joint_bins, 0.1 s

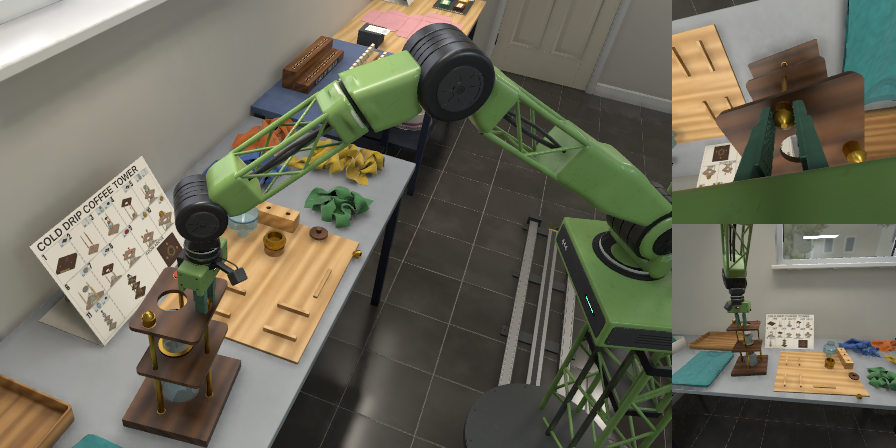R joints -16 54 73 0 53 31, 1002 272 317, 0 0 -100, 25 97 0, 22. Torso joints 816. Base. Camera 816 1062 1189, -4 -78 -63, -99 -3 10

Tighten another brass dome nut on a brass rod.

128 128 128 128 129 158 0 128 128 128 128
